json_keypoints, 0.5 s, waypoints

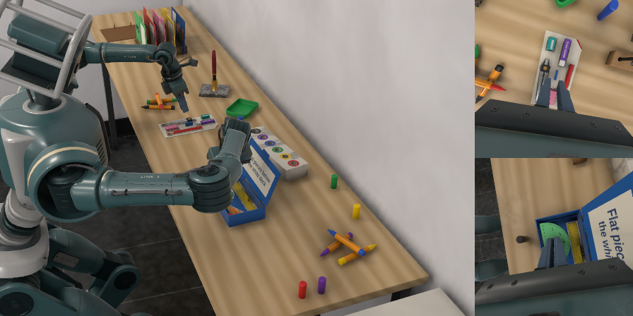R 466 -35 78, -2 45 -89, 100 2 -1, 4. L 473 395 75, 25 1 -97, 4 -100 0, 14. Base. Camera 19 -1348 1020, 29 79 -54, 94 -35 0
{"right": {"points": [468.9, -88.6, 185.4, 454.1, -35.2, 78.3, 478.0, -34.6, 77.9]}, "left": {"points": [443.6, 394.1, 191.0, 474.1, 378.6, 74.8, 472.7, 412.1, 74.8]}, "base": [0.0, 0.0, 0.000]}

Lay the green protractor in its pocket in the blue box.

{"right": {"points": [466.5, -83.6, 151.5, 453.6, -30.4, 44.2, 474.0, -29.9, 44.0]}, "left": {"points": [443.9, 394.3, 191.0, 474.3, 378.7, 74.7, 473.0, 412.3, 74.7]}, "base": [-0.4, -0.4, 0.000]}
